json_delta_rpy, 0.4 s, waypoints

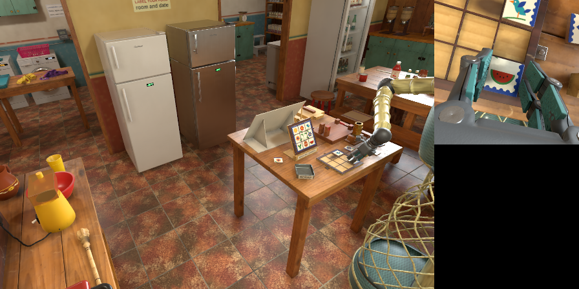R 457 42 44, 46 -3 -89, -14 -99 -4, 51. Base. Camera -76 1477 1001, 68 -51 -53, -62 -78 -5

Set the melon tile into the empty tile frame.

{"arm": {"position": {"x": 2.5, "y": 3.1, "z": -2.0}, "rotation": {"roll": -2.0, "pitch": 2.6, "yaw": 0.0}, "grip": 0.37}, "base": {"forward": -0.1, "left": 0.0, "turn_left": 0.0}}
